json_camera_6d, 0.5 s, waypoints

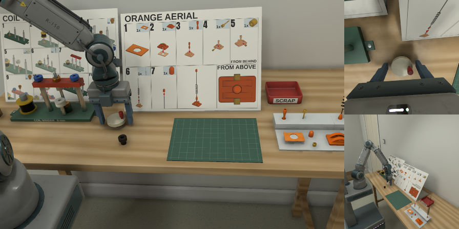R -167 15 938, 9 80 59, 99 0 -14, 76. Camera 572, -9 -80 -59
{"arm": {"position": [-0.167, 0.015, 0.938], "rotation": [0.109, -0.597, 0.794, 0.990, -0.004, -0.139], "gripper": 0.076}}

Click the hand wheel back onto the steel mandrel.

{"arm": {"position": [-0.166, 0.018, 0.940], "rotation": [0.119, -0.597, 0.794, 0.989, 0.001, -0.147], "gripper": 0.036}}
